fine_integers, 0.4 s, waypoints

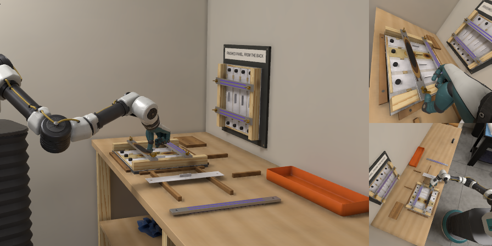R 512 -431 79, 9 11 -99, 88 46 13, 25, tips 17 19 107, 17 73 108, 6 44 75, -10 41 66, -22 38 60. Base. Camera -555 -1847 509, 64 75 -18, 76 -65 1
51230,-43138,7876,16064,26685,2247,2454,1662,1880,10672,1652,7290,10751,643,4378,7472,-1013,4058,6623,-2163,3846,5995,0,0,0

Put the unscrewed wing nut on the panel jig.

50741,-43332,7107,17918,25797,372,1571,1669,2396,10679,1723,6611,10674,644,4375,7365,-1016,4061,6617,-2099,3898,5944,12,-16,2
